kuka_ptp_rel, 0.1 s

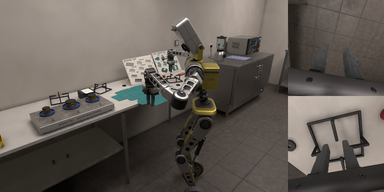R joints 75 97 -77 61 -88 89 -63, 256 -707 123, 0 -1 -100, 45 -89 1, 27. L joints 56 72 -42 127 91 -108 102, 331 300 163, 0 0 -100, -77 63 0, 30. Torso joints 434. Base. Camera 145 1488 702, 18 -91 -37, -98 -18 -3

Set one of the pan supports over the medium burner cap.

R: PTP_REL {A1 -1.11, A2 -0.28, A3 -1.67, A4 -0.24, A5 1.44, A6 -2.36, A7 -0.06}
L: PTP_REL {A1 0.05, A2 -0.10, A3 -0.02, A4 -0.03, A5 -0.02, A6 -0.08, A7 0.05}
